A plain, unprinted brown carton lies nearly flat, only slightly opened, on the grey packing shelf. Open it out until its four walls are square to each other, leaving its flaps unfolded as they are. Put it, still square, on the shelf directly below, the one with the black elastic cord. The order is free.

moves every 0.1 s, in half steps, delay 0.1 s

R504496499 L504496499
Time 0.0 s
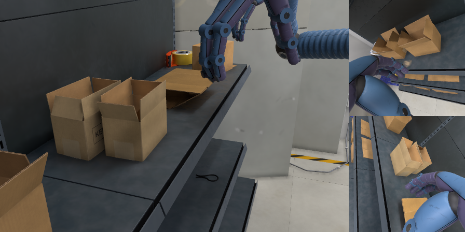C524 R567548508500600500408500460116t515473639i523611642m506611642r489611637e627574602 L528533360500600500592500540116t515527639i523389642m506389642r489389637e620567318

R501496502499502498500t500503501i500496500m500496500r500496500
R498498507497508497500t500506502i500493500m500493500r500493500
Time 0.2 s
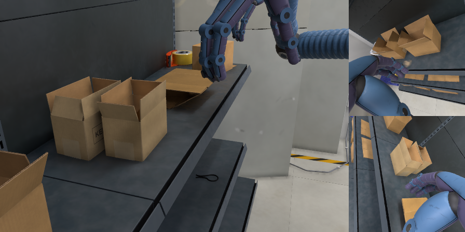C524 R567548508501600500408500460116t515474639i523610642m506610642r489611637e627574601 L528533360500600500592500540116t515527639i523389642m506389642r489389637e620567318

R495500512493516495500t500509502i500490500m500490500r500490500
R493502519491524492500t500510501i500490500m500490500r500490500
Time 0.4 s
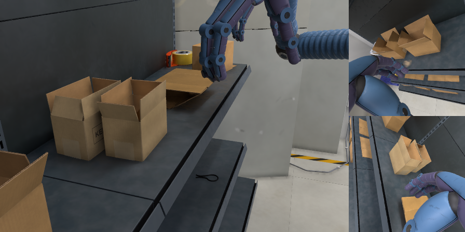C524 R567548509502600498407501464113t515478640i523605642m506606642r489606637e627575601 L528533360500600500592500540116t515527639i523389642m506389642r489389637e620567318

R488504529489530491500t500509503i500490500m500489500r500489500
R484506537489534491500t500509501i500490500m500489500r500489500e517518504
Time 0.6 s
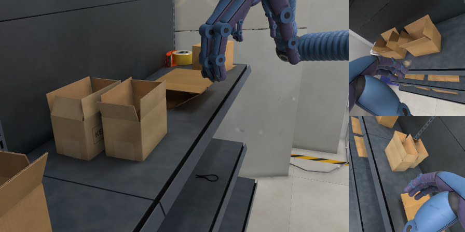C524 R565549512505600493403504476096t515485642i523597642m506597642r490597637e628578601 L528533360500600500592500540116t515527639i523389642m506389642r489389637e620567318

R481506542488534489500t500511500i500489500m500489500r500489500e523512509
R478508548488534489500t500512500i500489500m500490500r500490500e524516506
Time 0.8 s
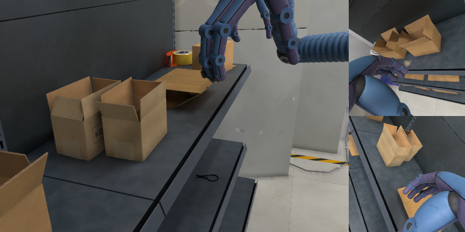C524 R563550516508599487401507488082t515493643i523590642m506590642r490590637e630579602 L528533360500600500592500540116t515527639i523389642m506389642r489389637e620567318

R478508551488536489500t500504500i500489500m500490500r500490500e525514508
R478510551488536489500t500503500i500495500m500495500r500495500e526508509
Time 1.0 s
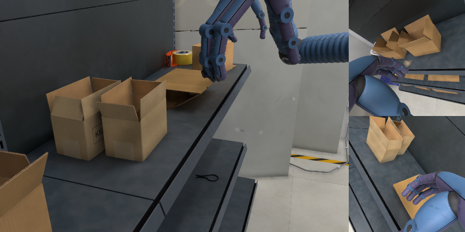C524 R561551521510598481401511501071t515496645i523582642m506583642r490584637e633581603 L528532360500600500592500540116t515527639i523389642m506389642r489389637e621566318

R478512551488534489500t500504498i500495500m500495500r500495500e533502514
R476510552488534489500t500507499i500496500m500496500r500496500e529500512 L502496499
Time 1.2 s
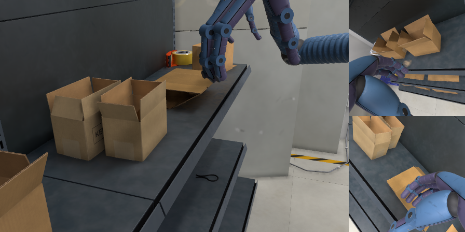C524 R559553525512596476402514510069t515496643i523580642m506581642r490581637e634582603 L528533360500600500592500540116t515527639i523389642m506389642r489389637e620567318

R479510552488534489500i500497500e529498512
R479510552488534489500t500504501e522504507
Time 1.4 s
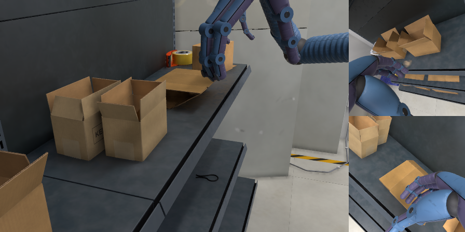C524 R556554531513595470404520521062t515500643i523577642m506578642r490578637e638581605 L528533360500600500592500540116t515527639i523389642m506389642r489389637e620566318

R478508551488534489500t500504501e519498507
R478510551488534489500t500501500i500499500e522494510
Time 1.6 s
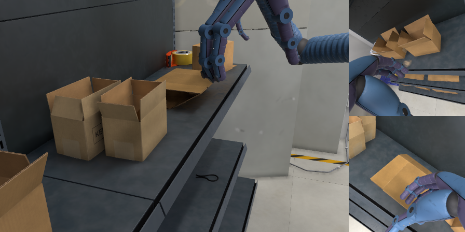C524 R553555536513592464409525532059t515502643i523577642m506577642r490578637e640582606 L528533360500600500592500540116t515527639i523389642m506389642r489389637e621567318

R479512552490534488500t500506501i500496499m500498499e516498507
R479510552491534489500t500500499i500500499m500499500e515502505
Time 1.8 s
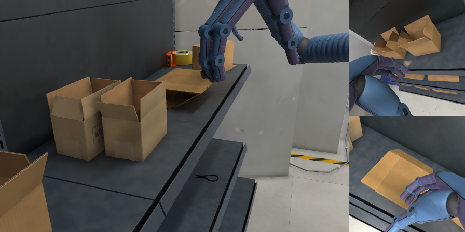C524 R550557543512589457416532544057t515504644i523576642m506577642r490578637e643581607 L528533360500600500592500540116t515527639i523389642m506389642r489389637e620567318

R479510552489536491500t500502500i500499500e521492509
R480512551488536489500t500499500i500502501m500501501e518492509
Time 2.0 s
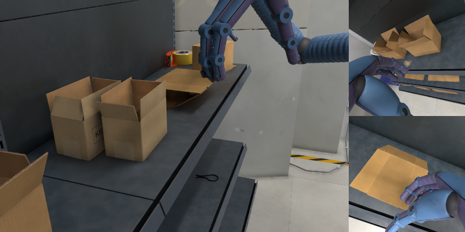C524 R547559548509587452424537553055t515505644i523576642m506576642r490578637e645581608 L528533360500600500592500540116t515527639i523389642m506389642r489389637e620567318

R480510551488534489500m500501500e508496503
R479510549488534489500e515488508
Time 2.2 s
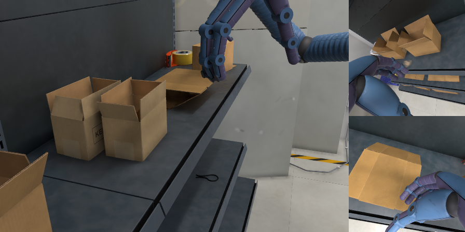C524 R545560554506584446433543561056t515506644i523576642m506577642r490578637e646581608 L528533360500600500592500540116t515527639i523389642m506389642r489389637e620567318

R479510549488534489500e516482510
R480510551488534489500
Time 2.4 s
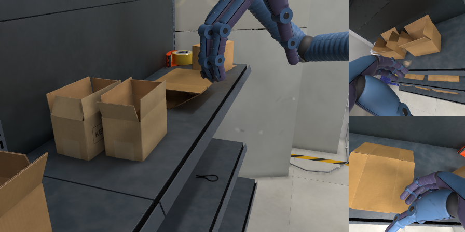C524 R542561559503581442443549566056t515505644i523576642m506577642r490578637e648579609 L528533360500600500592500540116t515527639i523389642m506389642r489389637e620567318

R480510551488534489500
R480512551488534489500
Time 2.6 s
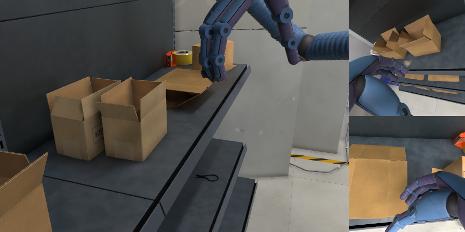C524 R539563564499578438454555570056t515505644i523576642m506577642r490578637e648579609 L528533360500600500592500540116t515527639i523389642m506389642r489389637e621567318

R479512549488534489500
R481512548488536489500e509480508
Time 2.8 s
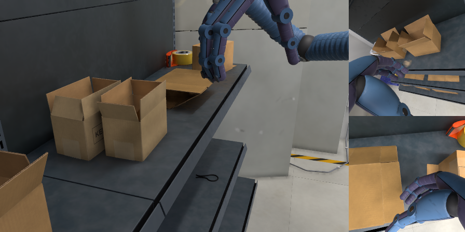C524 R537564568495576435463559572056t515505644i523576642m506577642r490578637e648579609 L528533360500600500592500540116t515527639i523389642m506389642r489389637e621567318

R478512545490536488500e508472509
R474518541490534488500e498478504
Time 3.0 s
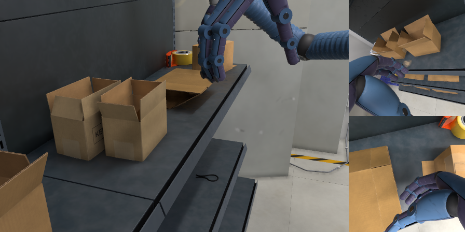C524 R534566575488573433478564573056t515505644i523576642m506577642r490578637e650576610 L528533360500600500592500540116t515527639i523389642m506389642r489389637e621567318

R471522530488534489500e493488501
R470522523488534489500
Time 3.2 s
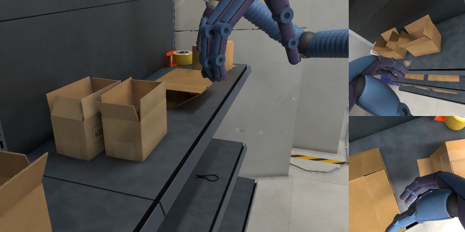C524 R530569578483570431490569572056t515505644i523576642m506577642r490578637e649575610 L528533360500600500592500540116t515527639i523389642m506389642r489389637e621567318

R473522518489534491500
R477518509489532491500
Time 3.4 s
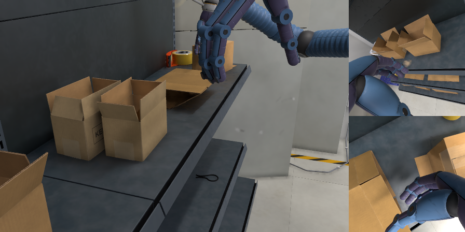C524 R527571580479569430499571570056t515505644i523576642m506577642r490578637e648575610 L528533360500600500592500540116t515527639i523389642m506389642r489389637e620567318

R483516504491526492500
R487512500493520495500
